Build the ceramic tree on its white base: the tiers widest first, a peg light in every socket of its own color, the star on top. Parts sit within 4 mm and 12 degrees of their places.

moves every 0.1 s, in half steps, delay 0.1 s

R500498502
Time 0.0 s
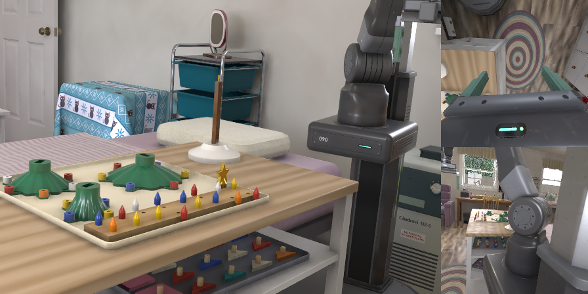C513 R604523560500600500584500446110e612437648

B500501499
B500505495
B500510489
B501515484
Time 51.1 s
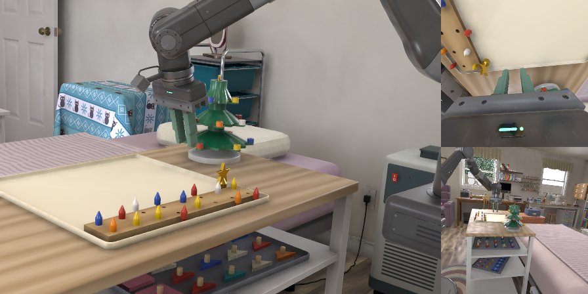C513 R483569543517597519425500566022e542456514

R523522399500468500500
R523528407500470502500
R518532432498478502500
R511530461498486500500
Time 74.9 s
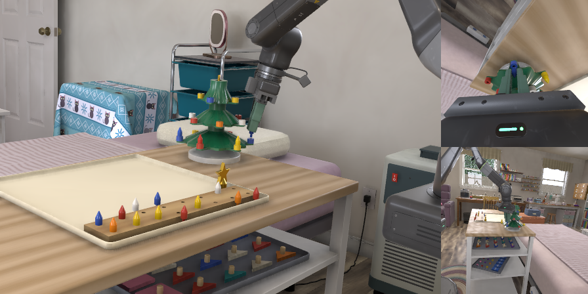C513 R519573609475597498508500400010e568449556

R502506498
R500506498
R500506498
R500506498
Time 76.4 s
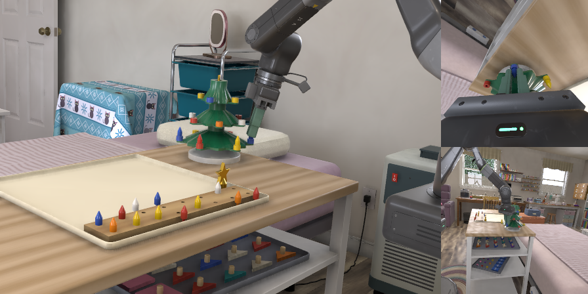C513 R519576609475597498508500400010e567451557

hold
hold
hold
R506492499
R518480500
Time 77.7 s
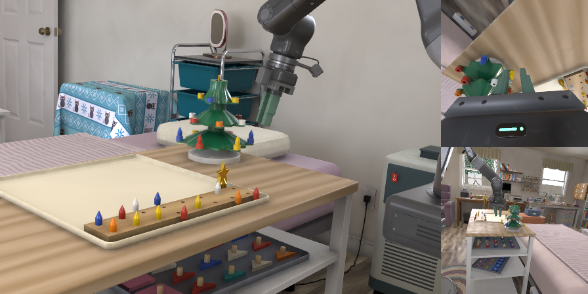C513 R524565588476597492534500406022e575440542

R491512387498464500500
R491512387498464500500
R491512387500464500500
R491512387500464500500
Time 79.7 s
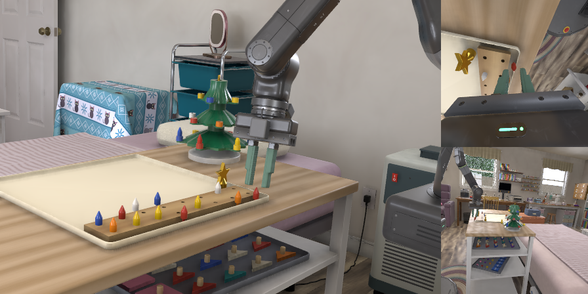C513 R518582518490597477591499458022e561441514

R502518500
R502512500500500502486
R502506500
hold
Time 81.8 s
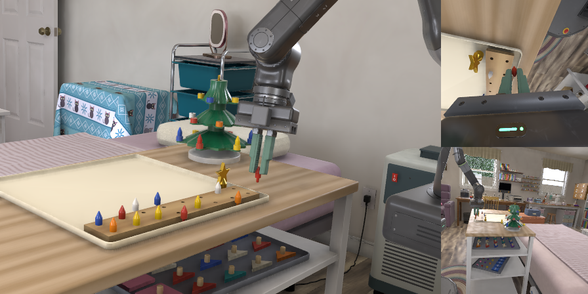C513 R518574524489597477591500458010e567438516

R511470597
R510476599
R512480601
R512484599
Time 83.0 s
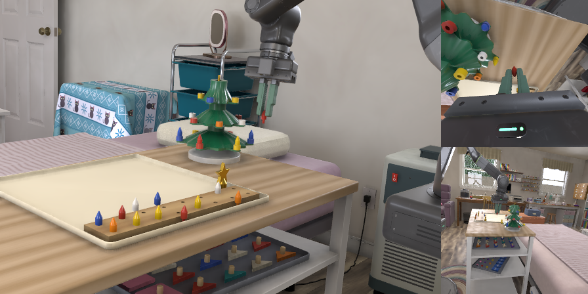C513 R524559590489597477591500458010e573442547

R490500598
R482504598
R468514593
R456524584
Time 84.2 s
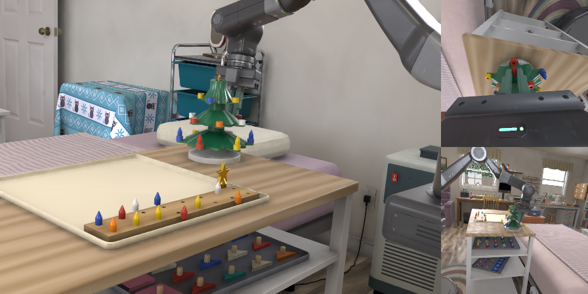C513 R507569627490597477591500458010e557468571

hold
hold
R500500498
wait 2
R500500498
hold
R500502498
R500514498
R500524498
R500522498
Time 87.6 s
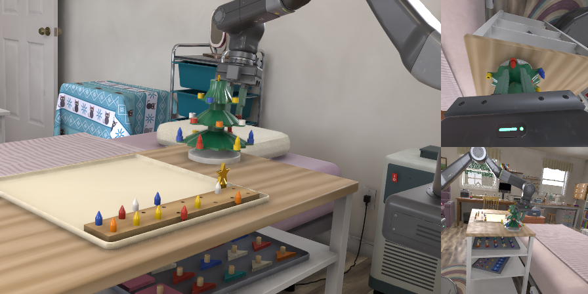C513 R508565628490597477591500459022e559466571

R549436439500484500500
R552458417500480500500
R544480405500476500500
R529494398500476500500
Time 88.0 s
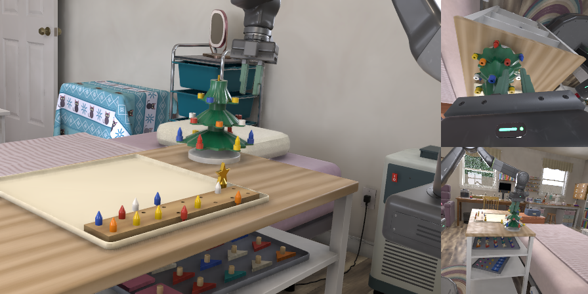C513 R518551616492597477595501470022e568452560

R512502394498476498500
R500508391498476498500
R490514393500476500500
R481518395500476500500
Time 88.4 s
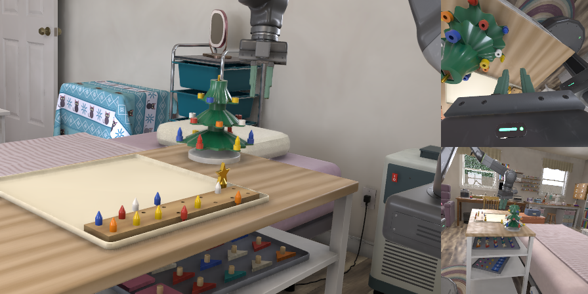C513 R522551593497597476599500488022e572443547

R474520398500476500500
R470522399500478500500
R467522400498478500500
R467522400498478502500
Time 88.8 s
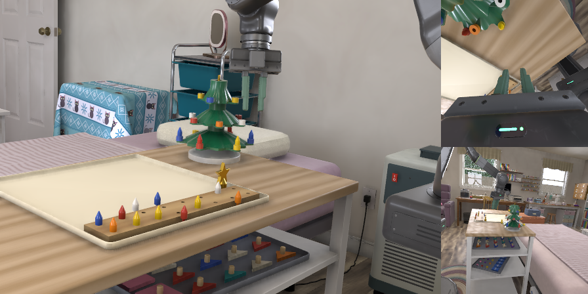C513 R516555570502597476600500506022e569440536

R467524400500478502500
R467524402500478500500
R469524403498478500500
R467522402500478502500
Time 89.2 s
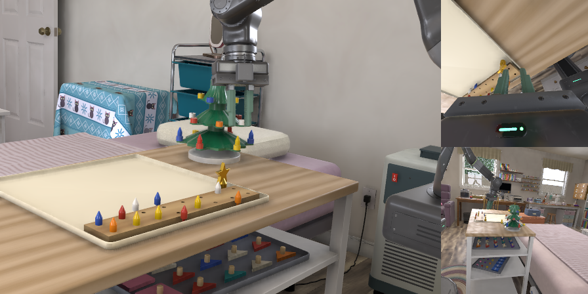C513 R508560548506597476597499524022e564441526

R467522402500480502500
R467524402500480500500
R467526402500478500500
R469526403498478502500
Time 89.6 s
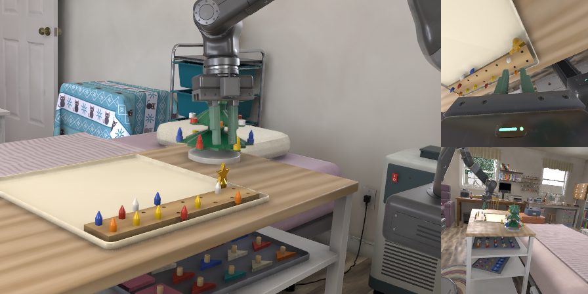C513 R500565526510597478592499539022e557444516

R470530407498480502500
R471536411500480500500
R476538427500484500500
R486538454498490502500
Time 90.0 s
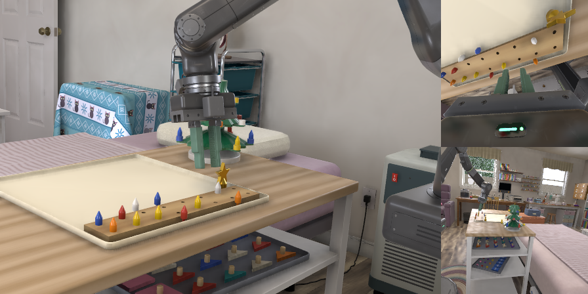C513 R493572505514597480584499554022e550449505

R493528478498494502500
hold
R502502498
hold
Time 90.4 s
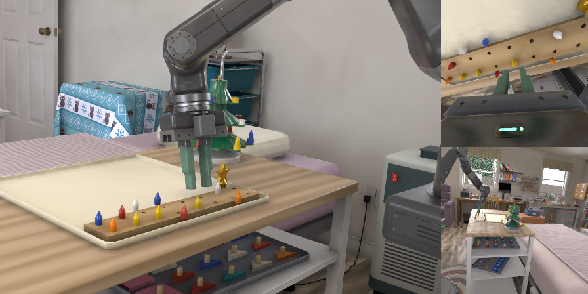C513 R491578498515597480581500559022e545453501

hold
hold
hold
R502502502
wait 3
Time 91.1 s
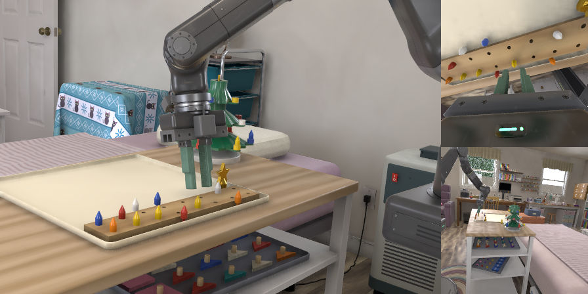C513 R491578498515597480581500558022e545453501

R504512501
R502524500
R502528500
R502526500
R502520500
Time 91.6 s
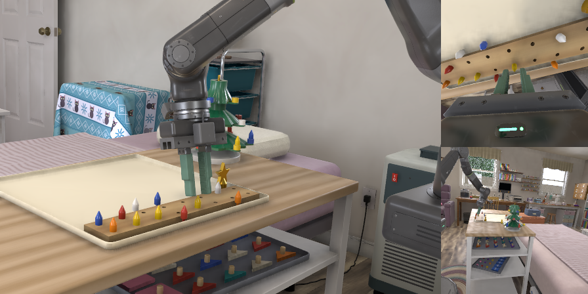C513 R491582498515597480581500558022e543455501

R502514500500500500486
R502508500
R502504500
hold
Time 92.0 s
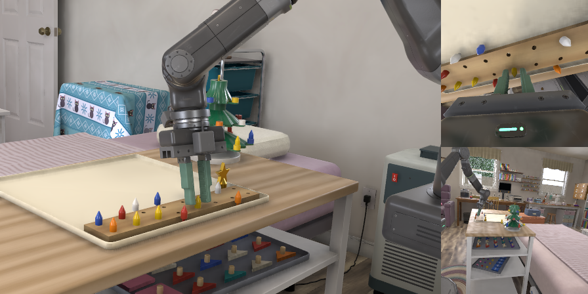C513 R491585498515597480581500558022e541457501

hold
hold
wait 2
R502482500
R501460506
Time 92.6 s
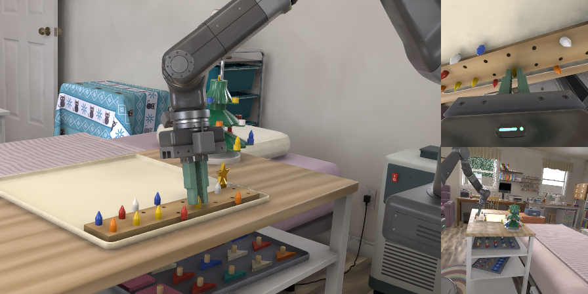C513 R491585498515597480581500558010e541457501

R497442530
R491436555
R486446579
R483462593
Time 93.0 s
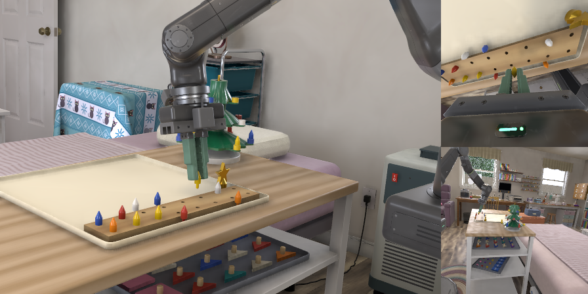C513 R490573505515597480581500558010e546452505

R479472600
R481478602
R481484602
R481486602
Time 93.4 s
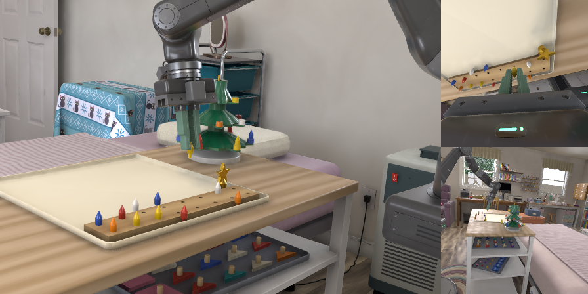C513 R485566526515597479581500558010e546452516

R481486602
R483486603
R483488603
R481488602
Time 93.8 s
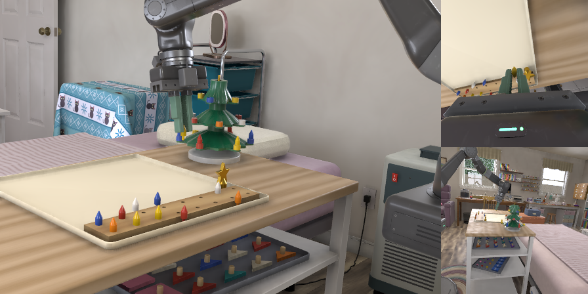C513 R480563549515597479581500558010e543457528

R481486600
R483486601
R483488603
R485490603
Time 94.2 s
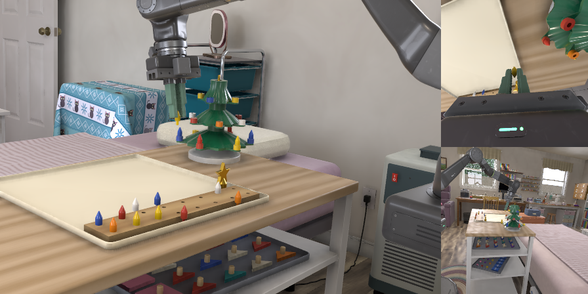C513 R476560572515597479581500559010e539465539

R489492604
R492494605
R499500604
R507506604
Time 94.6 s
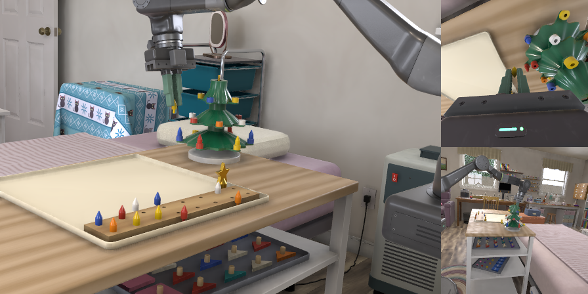C513 R472557596515597479581500559010e535478552

R518514601
R530524595
R543536580
R552544561
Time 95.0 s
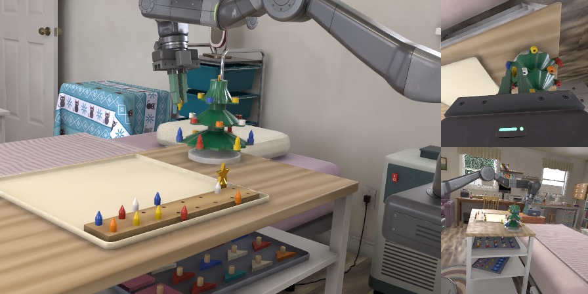C513 R475560618515597479581500559010e533495566

R545540527
R533532497
R519516488502500500500
hold
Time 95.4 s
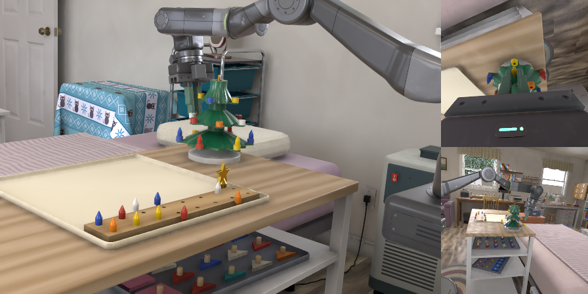C513 R484569626515597479581500559010e537493570

hold
hold
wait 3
R503500497
hold
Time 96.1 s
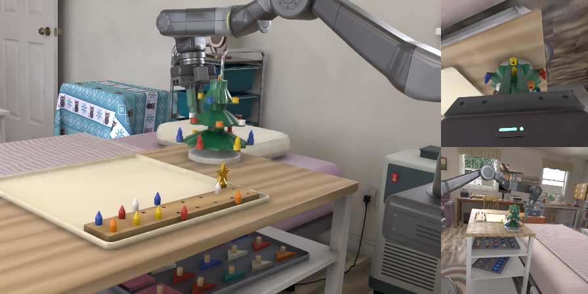C513 R485569625515597480581500559010e538492570

hold
hold
R500516498
R498528498
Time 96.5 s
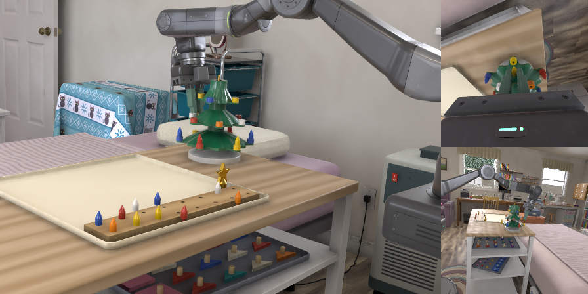C513 R485570625515597480581500558010e538491570

R500524498
R500512498
R502506498
R502506498
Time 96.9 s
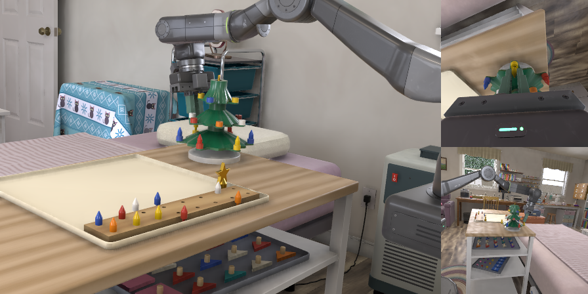C513 R485574625515597480581500558010e537493570

R502506500
R502506498
R502506498
R502506498
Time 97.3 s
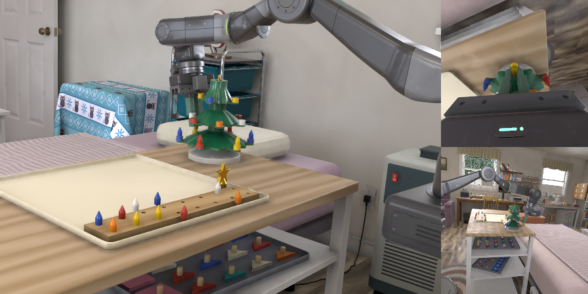C513 R485575625515597480581500558010e537494570

R502506498
R502506498
hold
hold
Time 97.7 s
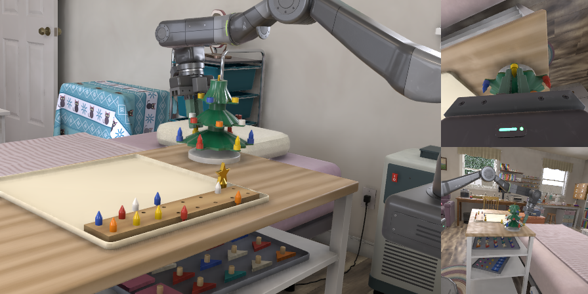C513 R485576625515597480581500558010e537494570

hold
R502502498500500500512
hold
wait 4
R500496500
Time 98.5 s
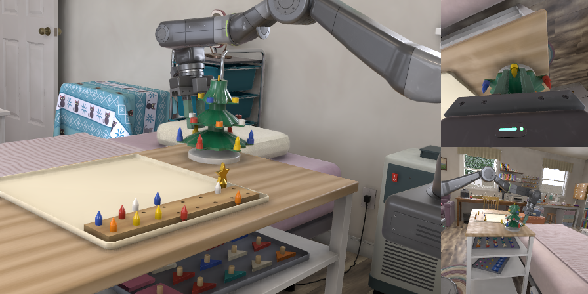C513 R485576625515597480581500558022e537494570

R500480502
R500462502
R498436502
R497416497500502500500
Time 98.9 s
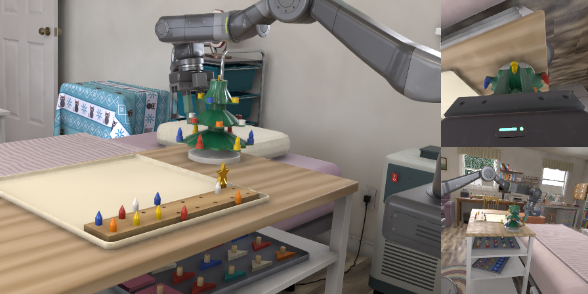C513 R485572625515597480581500559022e537493570

R493404486500504500500
R488402471500504500500
R482418445500506500500
R481438422500510500500
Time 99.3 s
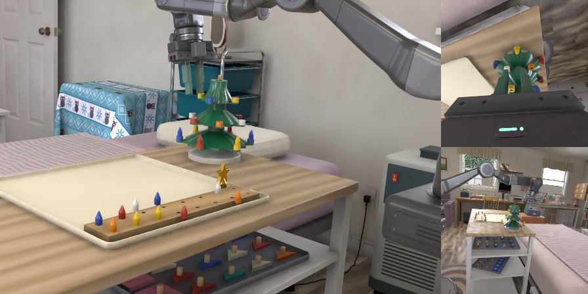C513 R482552622514597480582500557022e538487567

R489468403500512500500
R500492393500514500500
R510508392500514500500
R520518394500514500500
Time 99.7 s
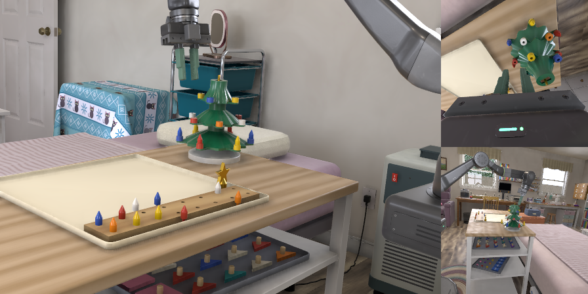C513 R479543605513597479586500550022e542470554

R527526398498514502500
R531528398498512502500
R533530401500512500500
R535532401500512500500
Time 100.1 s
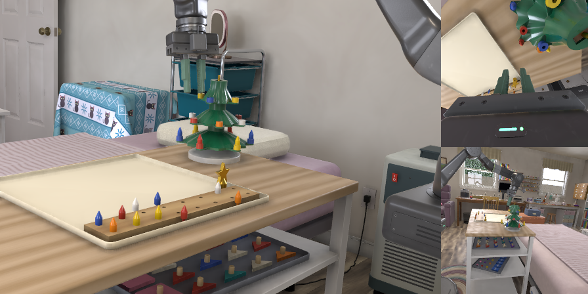C513 R485548579510597477592500540022e549456542

R537534402500512500500
R537534402500514500500
R537534402500514500500
R536532404500512500500
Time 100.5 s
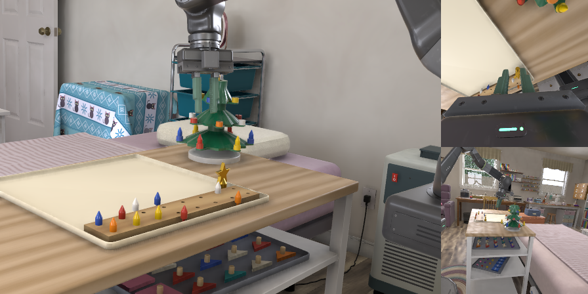C513 R492556557507597477595500530022e555448531

R536532404498512500500
R537536402498512500500
R538538404500512500500
R536538404500514500500
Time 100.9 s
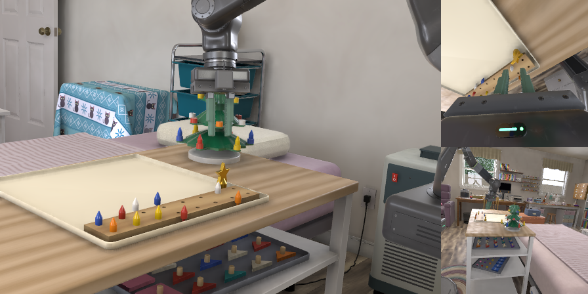C513 R500563535505597476598500521022e559443521

R535542410500512500500
R531548417500510500500
R524546442500508502500
R514538466
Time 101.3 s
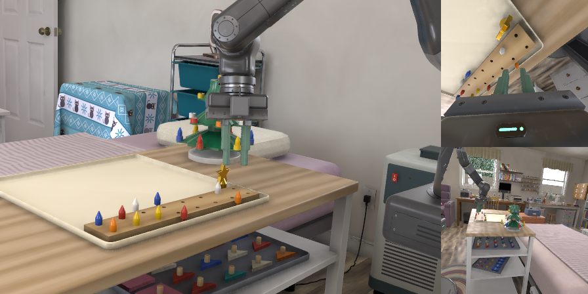C513 R507573515503597476599500512022e559442511

R507522487498502500500
hold
hold
R502500500
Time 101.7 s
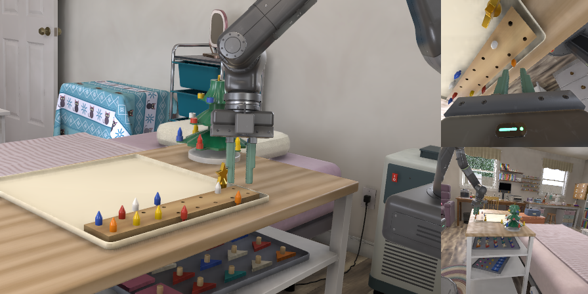C513 R509578510503597475600500509022e557444509

R502502500
R502512500
R502524502
R502528502
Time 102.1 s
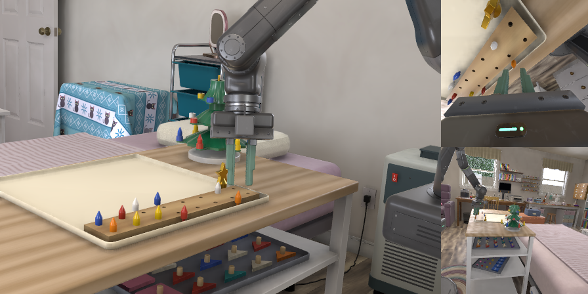C513 R509580510503597475600500510022e556444509

R502526502
R502520500
R502512500500500500486
R502508500
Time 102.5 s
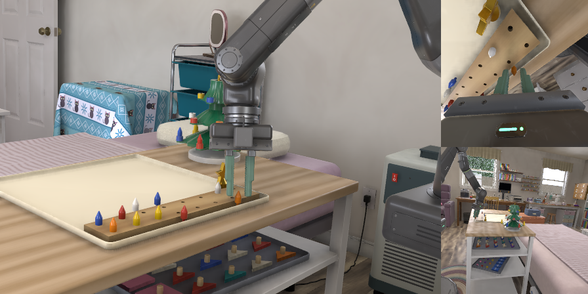C513 R509585511503597475600500509022e552447510

R502506500
hold
hold
hold
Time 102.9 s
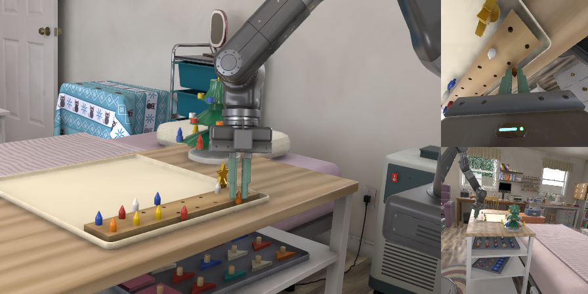C513 R509585511503597475600500509010e551448510

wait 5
R502502500
hold
hold
R502482502
R503458507
R504436526
R505424548
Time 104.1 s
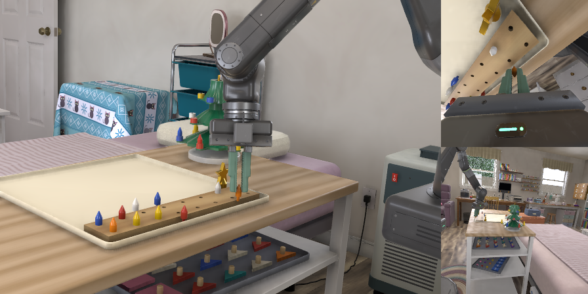C513 R509581511503597475600500509009e554445510

R505426569
R504436581
R504444589
R507450596
